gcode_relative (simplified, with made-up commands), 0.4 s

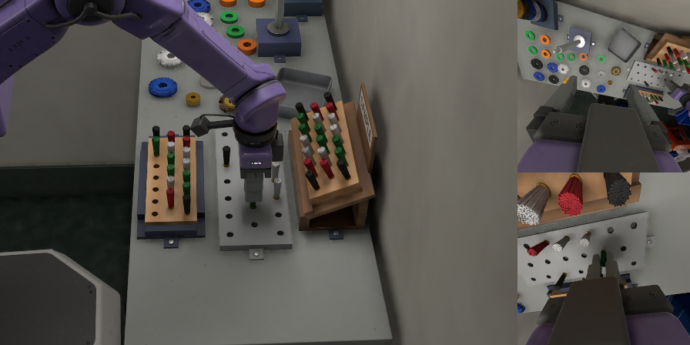R 521 -214 53, 0 -1 -100, -6 -100 1, 12. L 603 159 337, 0 0 -100, 0 -100 0, 94. Base. Camera 377 -1230 1082, 11 71 -69, 99 -12 3

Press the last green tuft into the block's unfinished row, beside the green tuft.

T1 G91 G1 X-6.6 Y4.5 Z20.2 A0.0 B0.1 C0.0 S0.0
